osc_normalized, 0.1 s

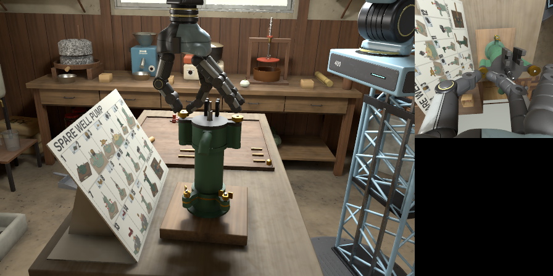R 745 243 1172, 0 0 -100, -91 40 0, 8, tips 0 -16 175, 30 122 159, 0 14 177, -30 122 159. Base. Camera 859 985 1392, -21 -90 -37, -98 21 2

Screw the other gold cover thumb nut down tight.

[0.000, 0.002, 0.000, -0.015, 0.001, -0.284, 1.00, 0.000, 0.000, 0.000, 0.000, -0.024, 0.016, 0.000, 0.005, 0.006, 0.000, -0.012, 0.010, 0.000, 0.000, 0.000]
